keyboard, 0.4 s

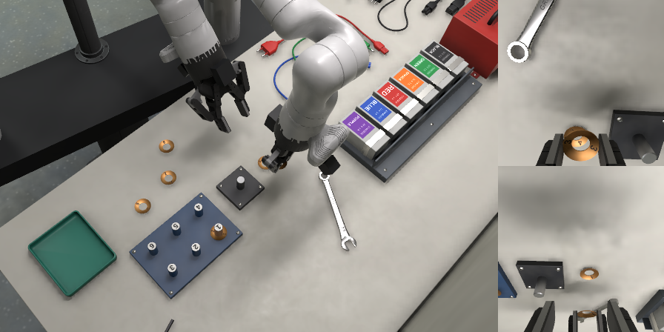R -2 794 554, 42 82 -38, 68 0 73, 46. L 95 827 478, -12 99 9, -67 -2 -75, 31. Camera 903, 3 87 48, 100 -4 0

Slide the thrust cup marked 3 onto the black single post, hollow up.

R> a73 r45 w1 i3 e1 j2 L> a45 r11 s18 k1 l1 x11
